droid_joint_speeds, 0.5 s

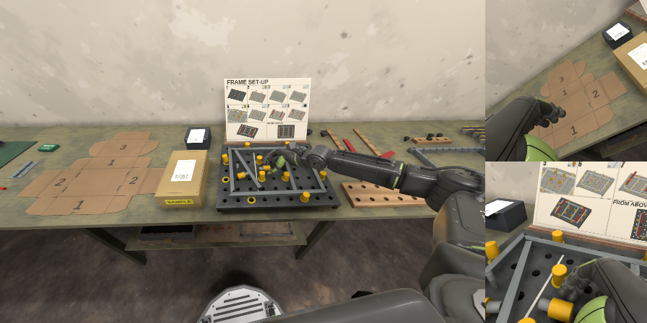R joints 68 60 -88 97 70 -24 60, 548 -205 882, 4 60 -80, 100 -7 0, 35, tips 15 22 124, 24 72 125, 7 72 125, -10 41 66, -21 39 59. L joints 74 108 -35 120 104 -86 20, 303 431 1178, 0 0 -100, -100 0 0, 96, tips 15 12 123, 21 -106 124, 4 -106 125, -13 -107 122, -28 -104 102. Torso joints 419. Base. Head -10 45. Camera 101 -14 1391, 70 -12 -71, -18 -98 0

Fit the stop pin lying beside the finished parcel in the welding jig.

[-0.02, 0.01, -0.01, -0.04, 0.25, 0.12, -0.20, 0.63, 0.000, 0.000, 0.000, 0.000, 0.000, 0.000, 0.000, 0.000, 0.000, 0.000, 0.000, 0.000, 0.000, 0.000, 0.000, 0.00, 0.00, 0.00, 0.00, 0.00, 0.00, 0.00, 0.00, 0.000, 0.000, 0.000, 0.000, 0.000, 0.000, 0.000, 0.000, 0.000, 0.000, 0.000, 0.000, 0.000, 0.000, 0.000, 0.000, 0.000, 0.000, 0.000, 0.00, 0.00]
